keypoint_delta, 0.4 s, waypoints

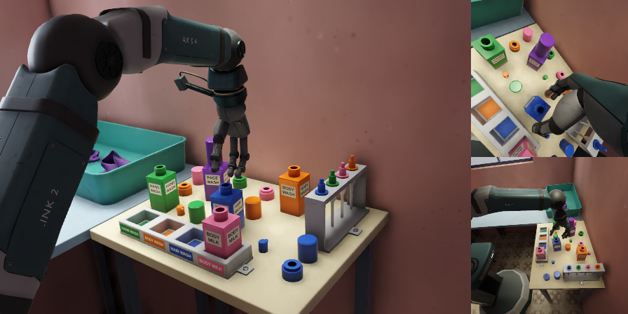R -45 335 820, -24 88 -42, 41 48 77, 66, tips 15 7 124, 24 87 126, 7 87 125. Base. Camera 1269, -3 35 93, 100 7 0

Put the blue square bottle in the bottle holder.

R500521500504505509495495492t500506500i500496500m500495500 B500500500
